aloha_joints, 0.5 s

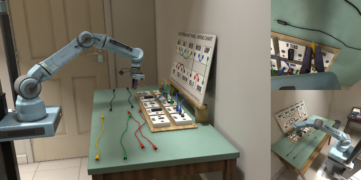R joints -29 54 -23 67 -9 88 -46, 640 184 890, -18 -9 -98, -46 89 0, 11. Torso joints 474. Base. Camera 468 -1476 1304, 11 96 -25, 99 -12 -6
[-0.513, 0.947, -0.404, 1.165, -0.155, 1.531, -0.805, 0.15, 0.474, 0.000, 0.000, 0.000]

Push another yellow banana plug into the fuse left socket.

[-0.588, 0.896, -0.440, 1.243, 0.100, 1.139, -0.486, 0.00, 0.474, 0.000, 0.000, 0.000]
